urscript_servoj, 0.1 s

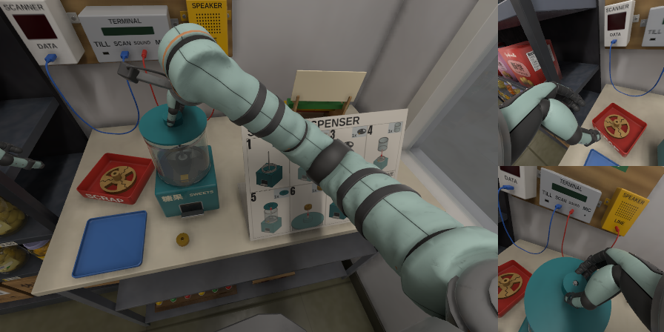R joints 70 23 -31 105 77 -133 135, 549 -13 283, 16 39 -91, 94 -35 1, 32, tips 12 16 104, 18 61 105, 4 60 105. L joints 54 73 -29 132 84 -111 154, 500 240 279, 40 -41 -82, -70 -71 1, 46, tips 13 -10 105, 18 -68 105, 3 -69 105. Torso joints 246. Base. Head -19 42. Camera 136 -26 569, 61 -24 -75, -32 -95 4
servoj([1.2191, 0.3987, -0.5447, 1.8342, 1.3506, -2.3245, 2.3487]) # right
rq_move(155) # right
set_thumb([0.012, 0.016, 0.104]) # right
set_index([0.018, 0.061, 0.105]) # right
set_middle([0.004, 0.060, 0.105]) # right
servoj([0.9463, 1.2672, -0.5056, 2.3049, 1.4708, -1.9418, 2.6939]) # left
rq_move(109) # left
set_thumb([0.013, -0.010, 0.105]) # left
set_index([0.018, -0.068, 0.105]) # left
set_middle([0.003, -0.069, 0.105]) # left
set_torso([0.246])
set_base([0.000, 0.000, 0.0000])
set_head([-0.3319, 0.7328])

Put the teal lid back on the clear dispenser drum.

servoj([1.2072, 0.3996, -0.5496, 1.8386, 1.3356, -2.3115, 2.3415]) # right
rq_move(201) # right
set_thumb([0.014, 0.035, 0.099]) # right
set_index([0.017, 0.049, 0.102]) # right
set_middle([0.004, 0.053, 0.103]) # right
set_head([-0.3291, 0.7330])
